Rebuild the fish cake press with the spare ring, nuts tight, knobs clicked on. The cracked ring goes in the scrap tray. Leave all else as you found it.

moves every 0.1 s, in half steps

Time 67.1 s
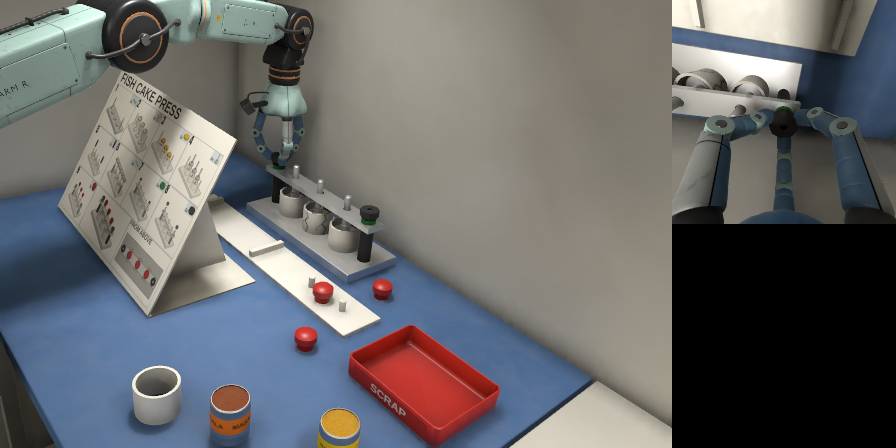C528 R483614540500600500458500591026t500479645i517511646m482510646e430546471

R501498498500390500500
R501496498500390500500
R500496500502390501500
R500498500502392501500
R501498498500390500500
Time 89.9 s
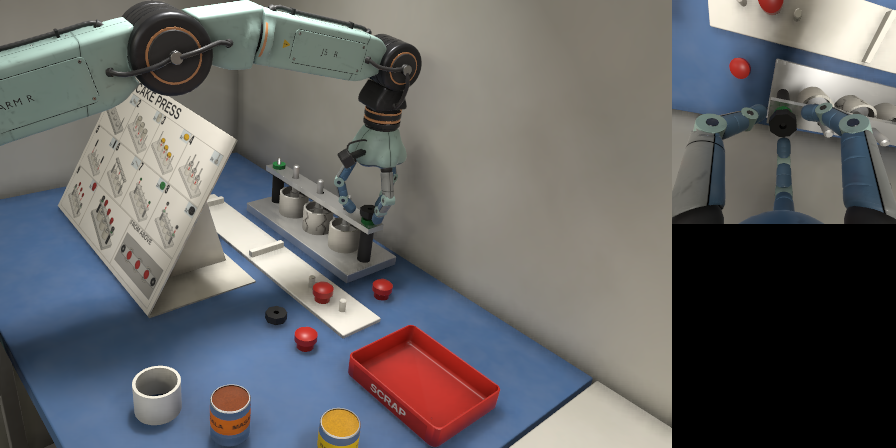C528 R527614489500600500469500595046t500469646i527515646m473515647e452544445

R500500500498608499500
R500500500498610499500
R500500500500608500500
R500500500500610500500
R500500500499608502500
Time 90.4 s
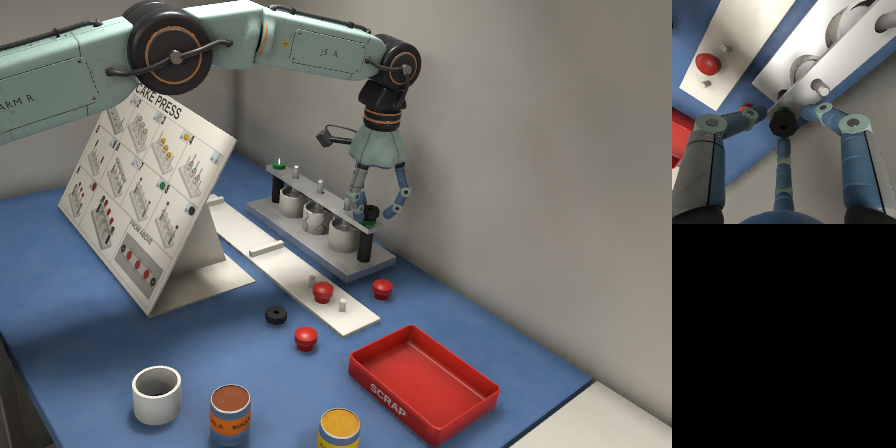C528 R527614489500600500567500575046t500469646i527515646m473515647e452544445

R500500500500608500500
R500500500498610499500
R498500499498612499500
R500502500500610500500
R500500500500602500500
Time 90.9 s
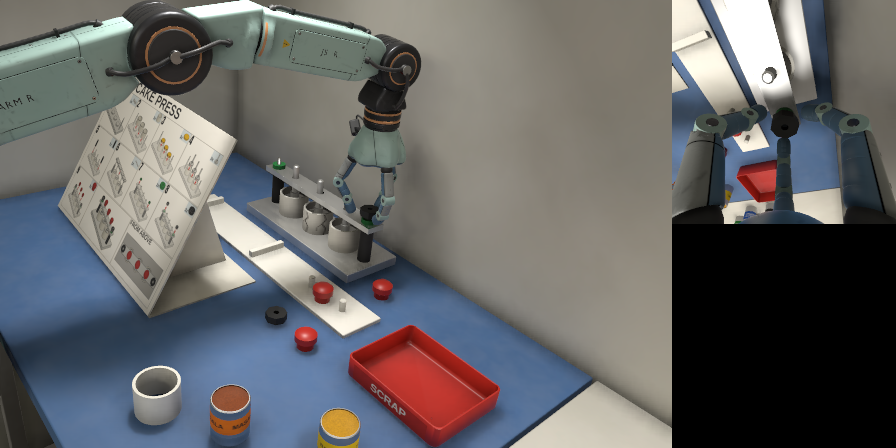C528 R527614489500600500598500481046t500469646i527515646m473515647e452544445

R500500500500564500500
R500500500500522500500
hold
hold
R500500500500498500500t500505500i496498500m505497500
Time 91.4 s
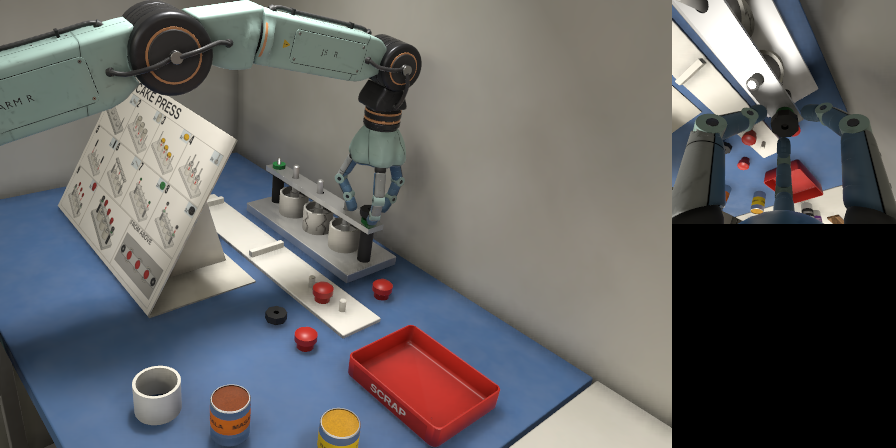C528 R527614489500600500593500462046t500469646i527515646m473515647e452544445

R500500500500494500500t500512500i491495500m511494500
R500500500500488500500i491495500
R500500500500478500500t500505500i492495500m505497500
R500500500500442500500i500499500m502499499
R500500500500408500500t500508496i491494495m512494494
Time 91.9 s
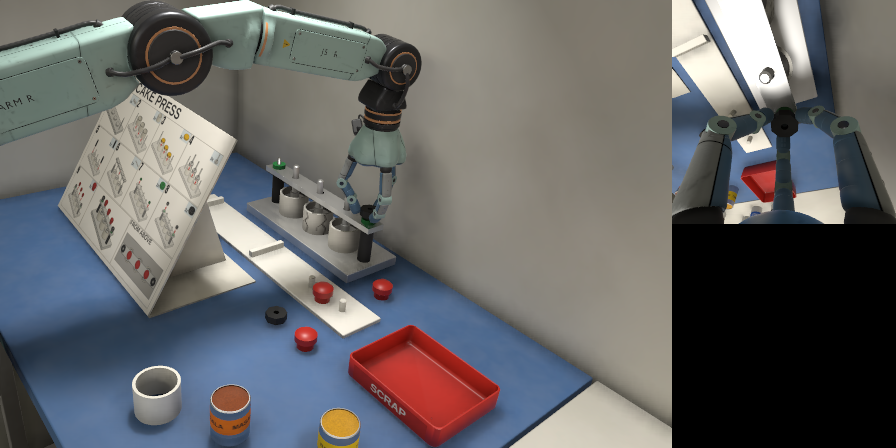C528 R527614489500600500599500486030t500478647i520512647m480511648e452544445

R500500500502394501500t500516492i482489489m521489488
R500500500502390501500t500521489i476486485m527486483
R500498500500392500500t500520490
R500498500500390500500i478487487
R500498500502390501500
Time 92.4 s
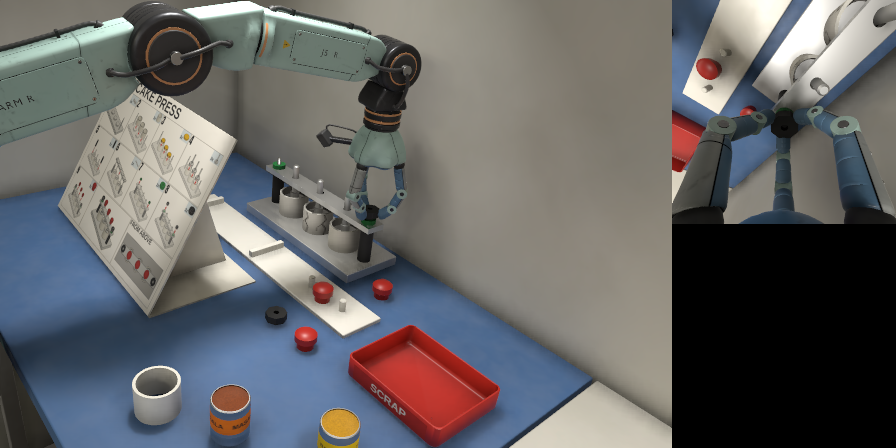C528 R527614489500600500555500584026t500480646i518510645m481510646e452544445

R500498500502390501500
R499498502502390501500
R499498502502392501500
R499498502502390501500
R499498502502390501500
